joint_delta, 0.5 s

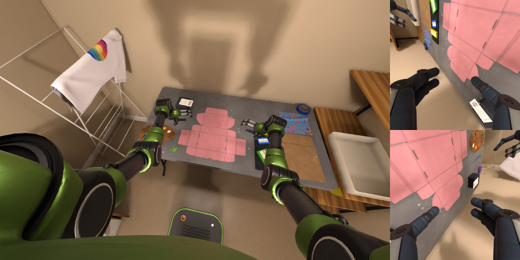R joints 9 31 53 10 -70 -80, 728 -201 997, 42 69 -60, 9 62 78, 59, tips 0 -38 145, 12 38 146, -12 38 146. L joints 9 32 53 10 -71 -80, 728 201 998, 41 -69 -60, -9 62 -78, 59, tips 0 39 145, 12 -37 146, -12 -37 146. Torso joints 817. Base. Camera 105 15 1810, 54 12 -83, 21 -98 0

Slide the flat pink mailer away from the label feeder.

R499513473500511499501t500499500i500501500m500501500 L499514472500511499501t500500500i500500500m500500500 B534496504
